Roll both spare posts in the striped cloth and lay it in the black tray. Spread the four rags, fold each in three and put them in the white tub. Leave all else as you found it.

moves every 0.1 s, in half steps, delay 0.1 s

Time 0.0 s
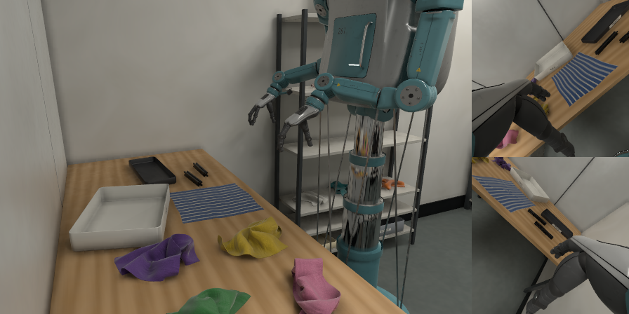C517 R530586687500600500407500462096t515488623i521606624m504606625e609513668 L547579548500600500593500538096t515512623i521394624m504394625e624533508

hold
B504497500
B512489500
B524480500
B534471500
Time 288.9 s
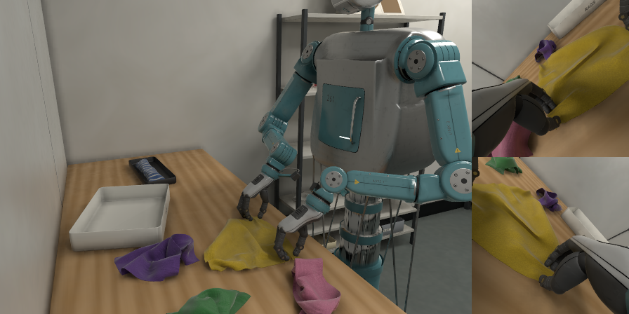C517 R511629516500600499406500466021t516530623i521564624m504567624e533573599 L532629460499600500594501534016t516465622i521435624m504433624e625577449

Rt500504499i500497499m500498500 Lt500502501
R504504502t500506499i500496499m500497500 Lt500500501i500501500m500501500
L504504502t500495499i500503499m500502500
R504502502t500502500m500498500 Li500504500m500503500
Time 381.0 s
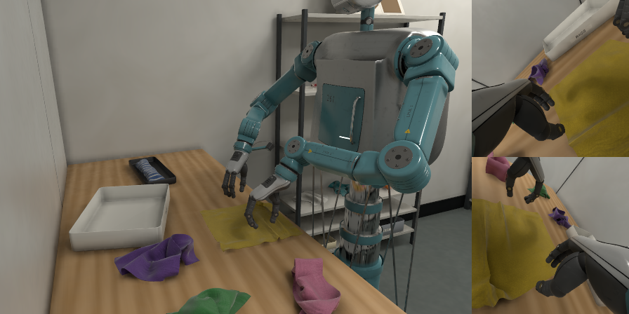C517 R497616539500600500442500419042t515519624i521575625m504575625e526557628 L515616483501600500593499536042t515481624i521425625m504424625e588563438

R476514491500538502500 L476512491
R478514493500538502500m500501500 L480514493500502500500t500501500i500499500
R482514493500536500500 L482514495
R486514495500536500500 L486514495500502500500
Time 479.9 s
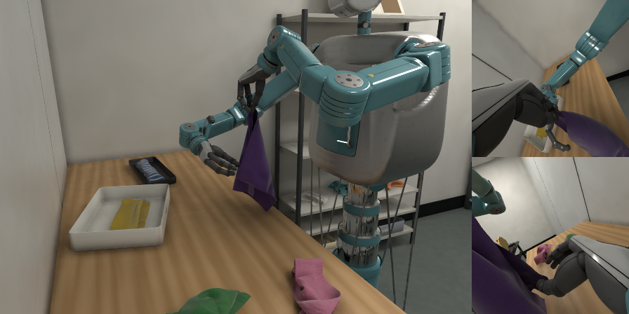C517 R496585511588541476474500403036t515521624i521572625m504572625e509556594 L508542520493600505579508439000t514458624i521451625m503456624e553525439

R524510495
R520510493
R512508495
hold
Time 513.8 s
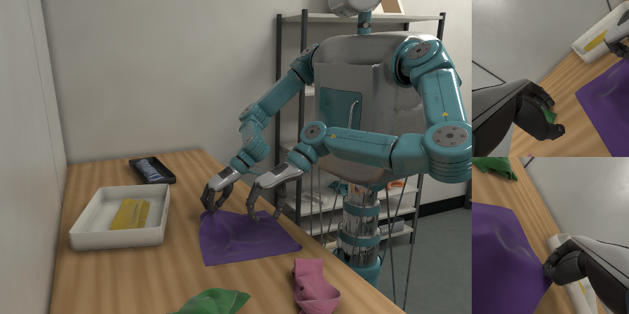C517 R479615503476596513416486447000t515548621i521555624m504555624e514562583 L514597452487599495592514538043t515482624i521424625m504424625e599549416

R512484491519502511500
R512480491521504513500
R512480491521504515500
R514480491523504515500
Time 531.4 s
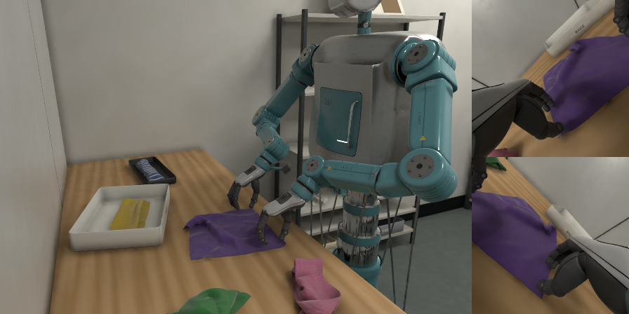C517 R503626531490599496406489467036t515521624i521572625m504572625e528569614 L521626476490599497595511530035t515478624i521428626m504428626e597565430

R502516502 L502518502500498500500
R502510502 L502510500
Rt501500501i500499500m500499500 Lt501498500i500503499m500502499
Rt501504500i500497500m500498500 Lt502494499i500505499m500503499
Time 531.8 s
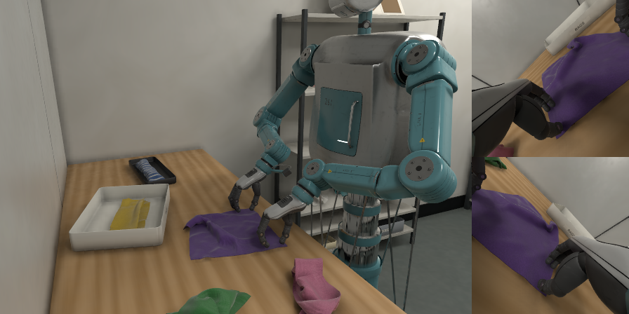C517 R503628531490599496406489468034t514523624i521572625m504572625e528570614 L522628476490599497594511531034t513477624i521428626m504428626e598567431

Rt501499501i500499500m500499500 Lt502490499i500508499m500504499
Rt502506499i500496499m500497499 Lt503484497i500510498m500505499
Rt501500501i500499500m500498500 Lt502485497i500509498m500505499
Rt502503500i500498500 Lt500508502i500496501m500500501
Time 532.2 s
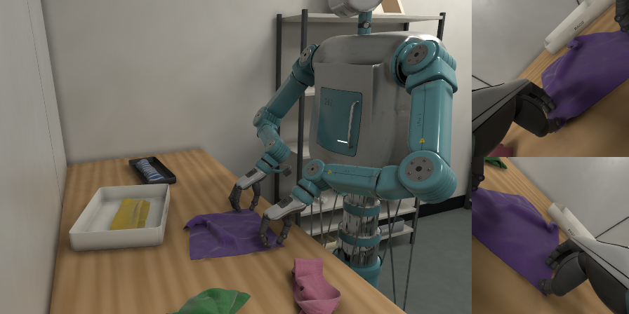C517 R503628531491599496406490468029t514525623i521569625m504570625e528570614 L522629476490599497594510532015t515465622i521437624m504433624e598567432

R498508502t502508498i500494499m500497499 Lt499515504m500498501
Rt501500500i500499500m500499500 Lt499519504
Rt501504500i500498500m500498500 Lt500517503
Rt500494502i500504501m500501501 Lt500515502
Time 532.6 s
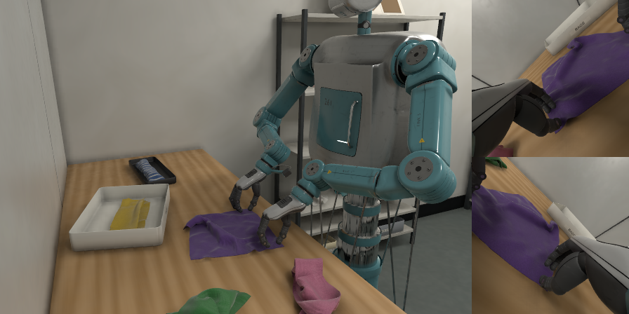C517 R503629531490599496406490468022t515530623i521566625m504568625e528570614 L521628476489599497594511531024t515470624i521432625m504432625e598567432

Ri500501500 Lt500511502i500501500m500501500
Rt501502500i500497499m500498499
Rt501507499i500492499m500496499 Lt501508501
Rt501508499i500493499m500495499 Lt501508501m500501500
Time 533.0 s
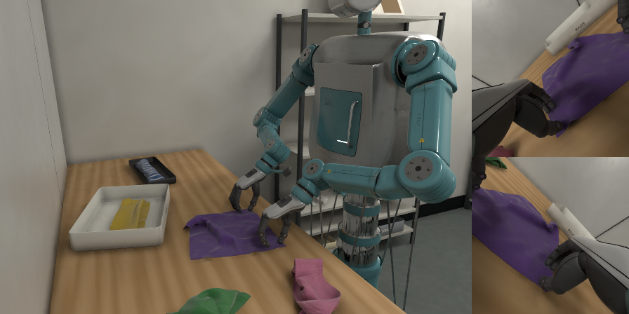C517 R503628531490599496406490468022t515530623i521565624m504567625e528570614 L521628476489599497594511531027t514475625i521433625m504432625e597567431

Rt501512497i500491498m500495499 Lt501501500m500499500
Rm500495499 Lt501494499i500503499m500501500
Rt500503499i500497499 Lt502487497i500507498m500503499
Rt500497501i500501501m500499500 Lt502481495i500511497m500506498
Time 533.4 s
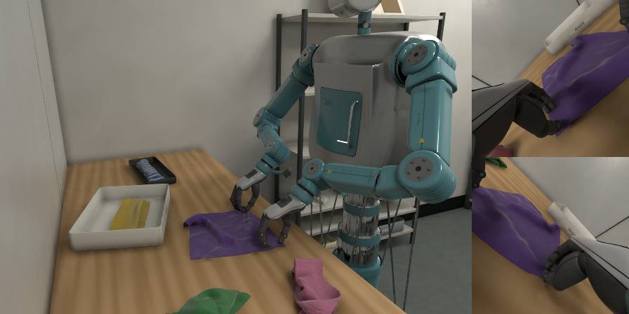C517 R503629531490599496406490468004t516540621i521557623m504562624e529570614 L521628476490599497594511531026t514474624i521433625m504432625e598567431

Rt500495502i500502501 Lt502484495i500509497
Rt499494502i500503501m500501501 Lt500495499i500504500
Rt499494502i500502501 Lt500502502i500500501m500501501
Rt499494502 Lt500503502
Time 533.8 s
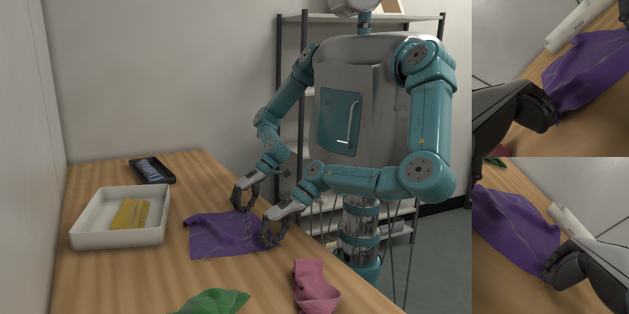C517 R503629531490599496406489468007t516539622i521559624m504561624e528570614 L522629476490599497594511531002t516458620i521443623m504438623e598567432

Rt500494502i500502501 Lt500501501i500501500m500502500
Rt500493503i500503501m500501501 Lm500502500
Rt500498501i500499500m500500501
Rt500502500i500496499m500498500 Lt500501501
Rt500503500i500495499 Lt499502501i500499501
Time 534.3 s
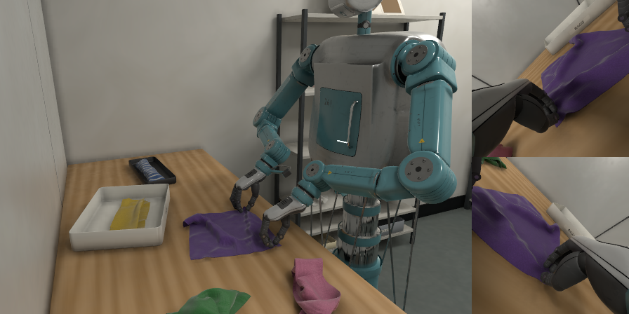C517 R503629531490599496406489468010t515537623i521562625m504562625e528570614 L522629476490599497594511531002t516459621i521444623m504440624e598567432

Rt500504499i500496499m500497499 Lt500501501i500500501m500501500
Rt501506499i500495499m500497499 Lt500497500i500503500m500503500
Rt501507498i499495499m500496499 Lt500495498i499505498m500504499
Rt501509497i499493498m500496499 Lt501491496i499507497m500505498
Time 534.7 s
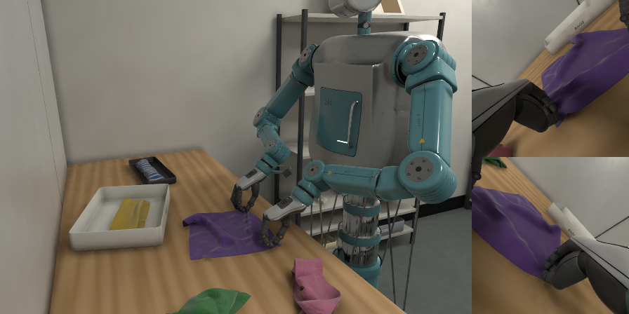C517 R503629531490599496406489468003t516540622i521557624m504560625e528570614 L522629476490599497594511531002t516459622i521443624m504440624e598567432

Rt501512495i499491496m500495498 Lt501489496i499508497m500506498
Rt502514495i500490496m501495498 Lt501488495i500509497
Rt502516493i500488495m501494497 Lt502487494i500510496m501505498
Rt502518493i499487495 Lt502485493i500511495m501505498
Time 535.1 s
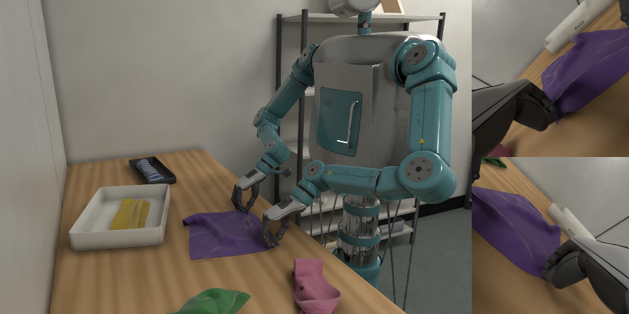C517 R503629531490599496406489468000t516541622i521556624m504557624e528570614 L522629476490599497594511531000t516455621i520446623m504444623e598567432

Rt502519492m500494498 Li499511495m501505498
Ri498486494
Ri499485494m500493498 Li498512495m500503499
Rt502519491m500493497 Li499512495
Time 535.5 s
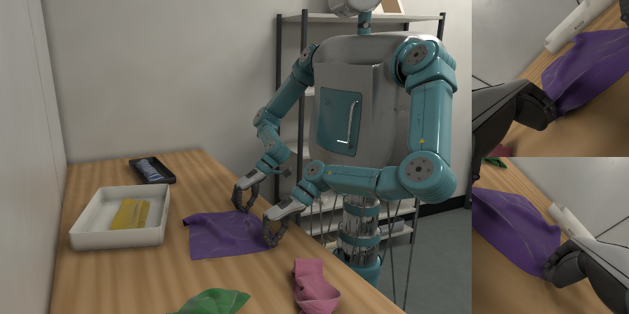C517 R503629531490599496406489468000t516542622i520556625m504556624e529570614 L522629476490599497594511531000t515453620i521447623m505448622e598567432

Ri500484494
Rt503520491 Lm500503499
Rm501493497 Lt503487495
Lt501506505i500500502m500500503
Ri499484493m501493497
R496494498t502521491 L496492496t501503503i500502501m500502502e492492496
